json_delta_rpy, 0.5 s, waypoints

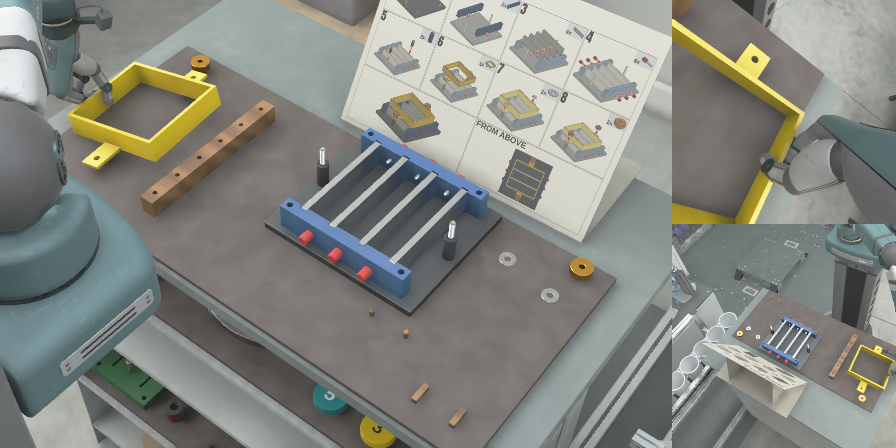R 477 436 27, 60 -9 -80, -79 13 -60, 0, tips 39 49 116, 21 41 117, 5 40 64. Base. Camera -243 -623 1079, 52 42 -74, 63 -78 0

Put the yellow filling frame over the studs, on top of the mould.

{"arm": {"position": {"x": 0.6, "y": 0.8, "z": 32.5}, "rotation": {"roll": -0.3, "pitch": 0.2, "yaw": -0.2}, "thumb": {"thumb_x": -20.6, "thumb_y": 11.7, "thumb_z": -2.8}, "index": {"index_x": -1.8, "index_y": -7.8, "index_z": -6.0}, "middle": {"middle_x": -0.2, "middle_y": -0.3, "middle_z": 0.3}}, "base": {"forward": 0.0, "left": -0.1, "turn_left": 0.0}}
